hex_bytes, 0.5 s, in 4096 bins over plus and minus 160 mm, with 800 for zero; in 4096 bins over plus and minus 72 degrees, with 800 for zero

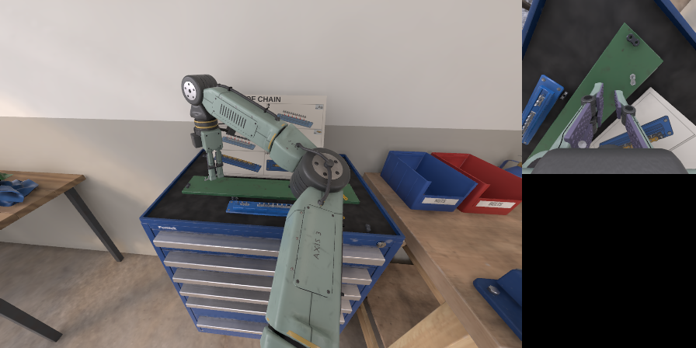R -153 302 489, 1 100 -1, -54 1 84, 18. Base. Head 1 32. Camera 361, 0 54 84, 100 0 0

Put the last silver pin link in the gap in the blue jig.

8BF9FF8A77FE7FD70ED99800800800800800
